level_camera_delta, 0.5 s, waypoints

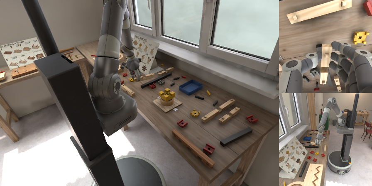R -90 655 1129, 14 99 10, -32 -5 95, 18, tips 0 -20 175, 30 22 178, 0 22 178, -30 21 178. Base. Camera 754, -7 58 81, 99 11 0

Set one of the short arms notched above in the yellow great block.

R571456420501563500485t500520491i500487496m500488496r500488496 B500500500
